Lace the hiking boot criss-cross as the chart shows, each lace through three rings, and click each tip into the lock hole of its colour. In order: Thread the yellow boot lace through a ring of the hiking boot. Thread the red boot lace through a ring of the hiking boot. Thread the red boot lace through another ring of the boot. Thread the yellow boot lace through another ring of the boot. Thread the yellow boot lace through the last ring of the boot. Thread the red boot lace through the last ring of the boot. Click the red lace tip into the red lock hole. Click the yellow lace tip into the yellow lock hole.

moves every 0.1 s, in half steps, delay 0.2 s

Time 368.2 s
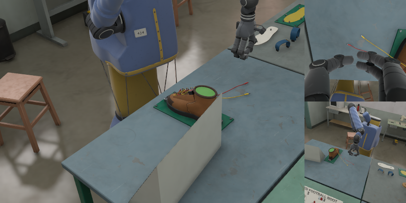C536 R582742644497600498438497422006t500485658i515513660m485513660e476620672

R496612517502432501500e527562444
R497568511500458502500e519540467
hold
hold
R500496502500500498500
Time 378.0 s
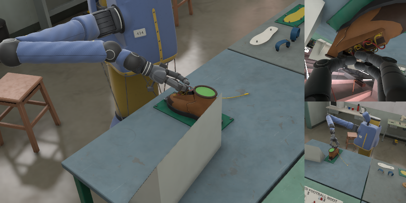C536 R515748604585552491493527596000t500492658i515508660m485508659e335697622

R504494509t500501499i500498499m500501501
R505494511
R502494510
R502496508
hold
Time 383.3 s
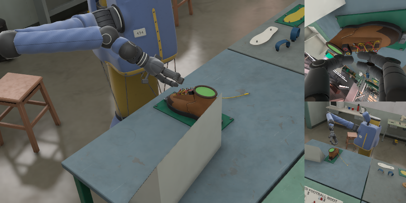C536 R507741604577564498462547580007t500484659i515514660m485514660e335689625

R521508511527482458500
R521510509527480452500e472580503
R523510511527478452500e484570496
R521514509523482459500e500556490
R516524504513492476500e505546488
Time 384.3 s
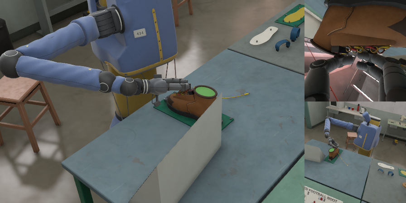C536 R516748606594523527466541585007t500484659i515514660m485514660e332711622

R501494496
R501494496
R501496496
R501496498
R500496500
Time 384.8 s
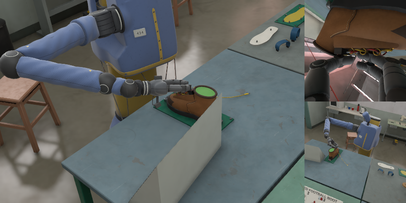C536 R516748604594523527466541585007t500484659i515514660m485514660e333711621

hold
hold
hold
hold
hold
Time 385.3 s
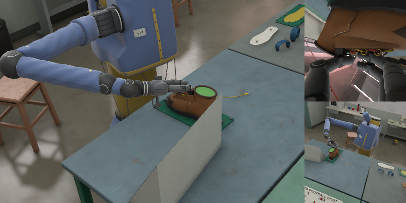C536 R516748604594523527466541585007t500484659i515514660m485514660e332711621

hold
hold
hold
hold
R502496500
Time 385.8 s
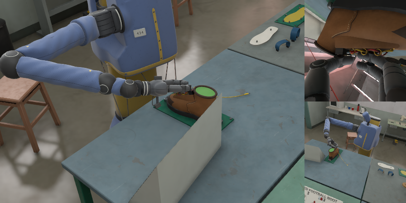C536 R516748604594523527466541585007t500484659i515514660m485514660e332711621

R503494497
R503494497
R503494497
hold
hold
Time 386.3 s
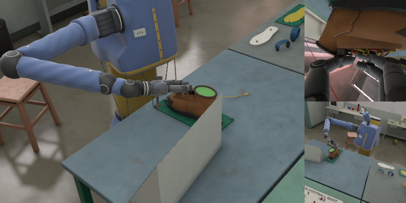C536 R517747603594523527466541585007t500484659i515514660m485514660e333711621

hold
hold
hold
hold
hold
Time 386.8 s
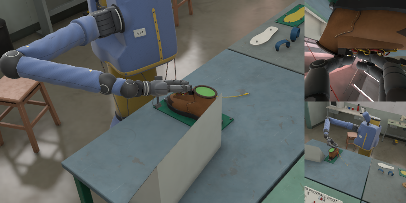C536 R517747603594523527466541585007t500484659i515514660m485514660e333711621

hold
hold
hold
hold
R499494504
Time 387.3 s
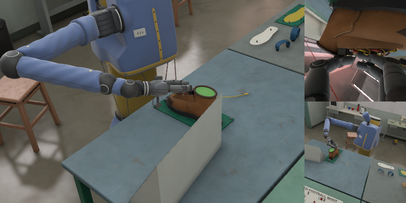C536 R517747603594523527466541585007t500484659i515514660m485514660e333711621

R499492506
R498490507
R496486507
R492478508
R486472512502500501500
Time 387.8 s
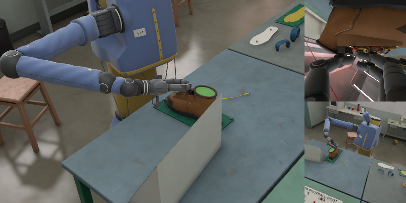C536 R516745604594523527466541585007t500484659i515514660m485514660e332711621

R485480508525510510500
R488490501552520520500e484498512
R491498496564524525500e490494509
R490502492564526525500e492496508
R488504493566526527500e493498506
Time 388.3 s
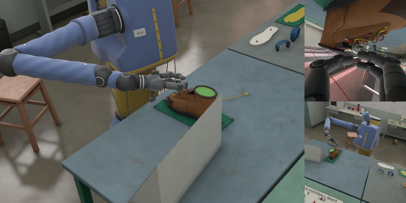C536 R512742604594527523474507596007t500484659i515514660m485514660e329709624

R488502493566526527500e493498504
R490502492564526525500e499494502
R490504492564526525500e498498500
R490502494563530524500e499498502
R488504495563536522500e493502506
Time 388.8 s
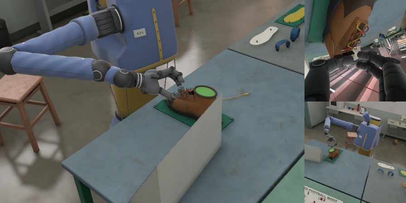C536 R509744601591537520504446584007t500484659i515514660m485514660e328708625

R488504495563538522500e493500506
R490504492563536520500e495498503
R492504492561536520500e498498500
R490506492561538522500e502494500
R490506492563538520500e502494500
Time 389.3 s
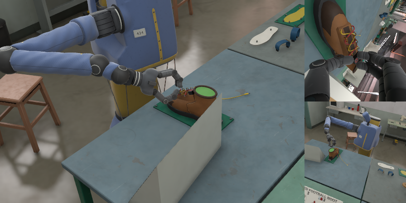C536 R506746598588545513539414532007t500484659i515514660m485514660e327707626

R490504492560538518500
R490504492560542516500
R490506494558546517500
R490506494557546515500
R492506492557546515500e504492499
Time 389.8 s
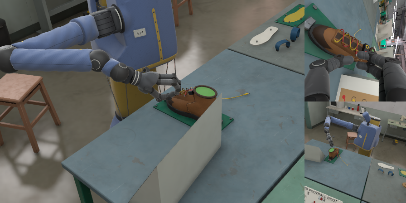C536 R503749595584553509553420471007t500484659i515514660m485514660e328706625

R492508492557546515500e505492497
R492504494553542514500e507492496
R495502497533526510500
R500498500511510503500
hold
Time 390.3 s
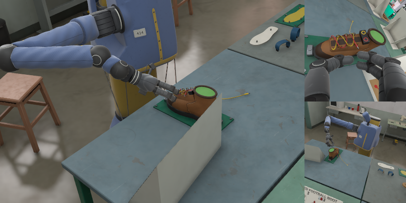C536 R500751593579561505538458418007t500484659i515514660m485514660e330704624

hold
R523498509
R544498512502500500500
R544502510
R526502506
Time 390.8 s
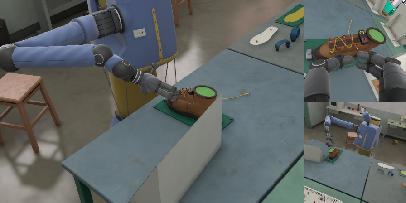C536 R505751594579561505537459417007t500484659i515514660m485514660e333704622

R516504504500500500500
R513506503
R509504502
hold
hold
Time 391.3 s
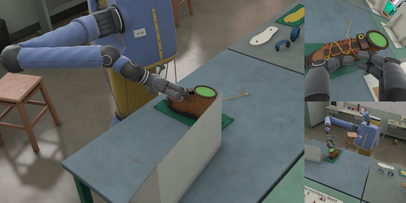C536 R510753594579561505537460416007t500484659i515514660m485514660e337703619

R501498504
R503498503
R505498503
R505500503
R505500503
hold
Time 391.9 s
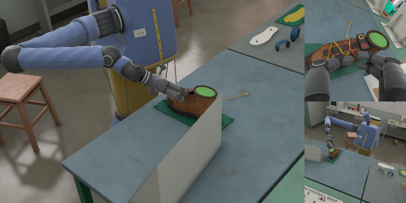C536 R510754594579561505537460416007t500484659i515514660m485514660e338704619

R504498501
R504500501
R505500503
R500498502
hold
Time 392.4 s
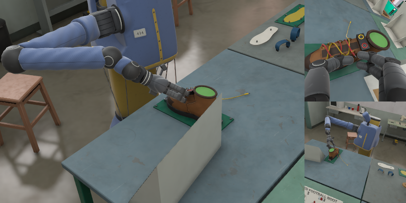C536 R511754594579561505537460416007t500485658i515514660m485514660e338704619

hold
R501496504
hold
hold
hold
R503498503t500500501
R505500503
hold
R500498502
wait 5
Rt500504500i500496500m500496500
Rt500505500i500495500m500495500
Rt500505500i500495500m500495500
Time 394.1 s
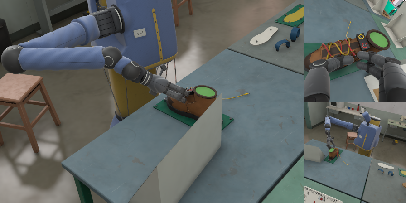C536 R511754594579561506537460416005t500485659i515513660m485513660e338704619

Rt500505500i500495500m500495500
Rt500504500i500495500m500495500
Rt500504500i500495500m500495500
Rt500500499i500499499m500499499
Rt500501498i500498498m500499498
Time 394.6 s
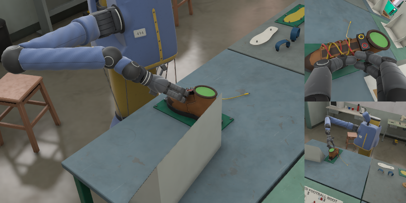C536 R511754594579561505537460416000t500492659i515507661m485506661e338704619

Rt500503497i500497498m500498498
Ri500497497
Ri500497498
Rt500503498
hold
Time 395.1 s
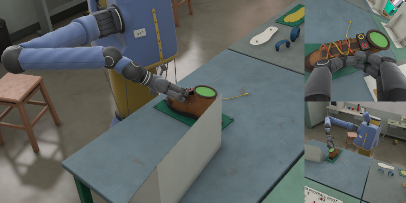C536 R511754594579561505537460416000t500493658i515507660m485506659e338704619

hold
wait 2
R500498498
R497498497
R497498497
hold
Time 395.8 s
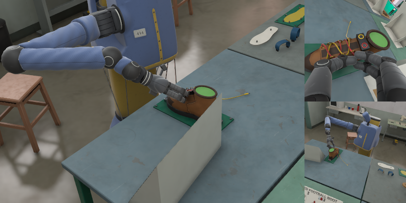C536 R511754593579561505537460416000t500493658i515507660m485506659e338704619

Rt500502499
Rt500501500i500498500m500499500
hold
hold
R499498496i500498499
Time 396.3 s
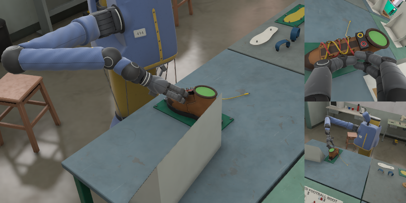C536 R510754593579561505537460416000t500493658i515506660m485506660e338704619

R497500488
R494500485502500501500
R490502484503502505500
R484504477510504514500
R478506470516506523500
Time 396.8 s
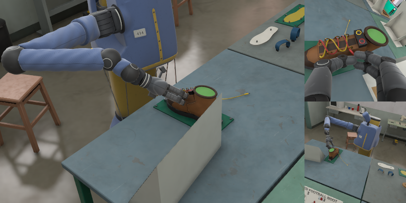C536 R509755590578562506537461416000t500493659i515506660m485506660e338704618

R475506467519508528500t500502499m500498499
R474506469520508530500i500498499
R472506472520508530500e549460482
R473504476520510530500e551456483
R472506478520510530500m500498499e556456484
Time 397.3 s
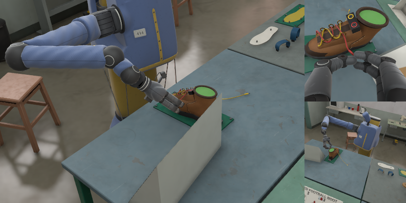C536 R502758581564576513538483409000t500493658i515505660m485506660e348696615

R470506480520508530500e560460483
R470508480520508532500
R470508479520508532500
R472508480520508530500
R472510478517508529500t500503498e578450489
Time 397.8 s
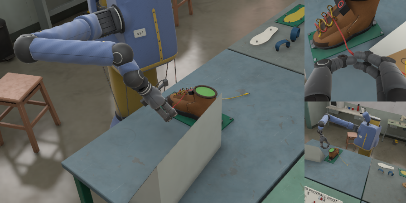C536 R493761575543587524531511406000t500493659i515505660m485506660e363686611

R463518468510502522500e567448496
R454526456501494514500t500500499i500501500m500501500e547468497
R450534446496490509500t500502499i500498499m500498499
R449538445494490508500
R454538447491490506500
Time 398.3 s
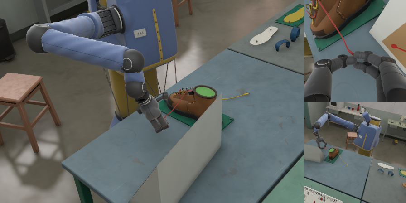C536 R482767565527591533527525407000t500493658i515506660m485506660e376677610

R457534451491490506500
R466524461493490506500
R477516473493490506500e526494496
R487508479489488507500
R489504482485488508500
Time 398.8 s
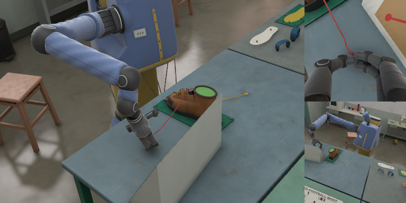C536 R471777552520593530535522409000t500493658i515505660m485506660e381677608

R490506484483486508500
R489506482485486508500
R491504482486486510500
R492504483486486510500
R494502491t500500499i500500499m500501500
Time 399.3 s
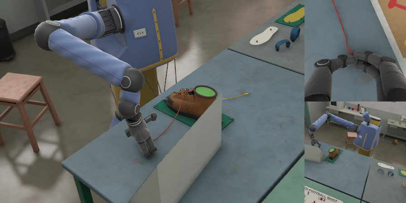C536 R467780546511597521545514412000t500493658i515505660m485506660e386674609

R498498499496498501500m500501500
Rt500503499i500498499m500498500
Rt500503499
hold
hold
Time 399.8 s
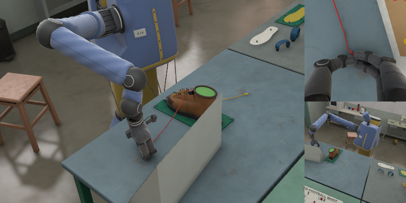C536 R466780543507598516549510413000t500493658i515506660m485505659e386673609

hold
hold
hold
Rm500498499
Rt500501499i500500499m500500499
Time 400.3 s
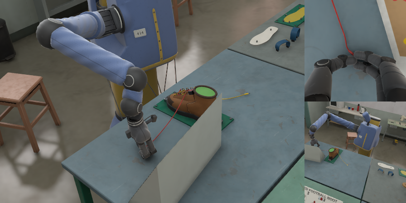C536 R466780543507598516549510413000t500493658i515505660m485505660e386673609

Rt500497500i500504500m500504500
Rt500493500i500507500m500508501
Rt500492500i500508500m500508501
Rm500508501
hold
R500498502m500505502
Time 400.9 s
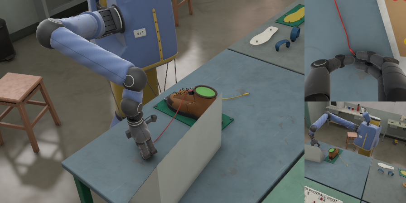C536 R466780544507598516549510413004t500485658i515513660m485511659e386673609

Rm500505502
hold
Rm500504503
Rm500504503
hold
Rm500504503
hold
R500496502
R500486502m500504504
R502476501500492500500
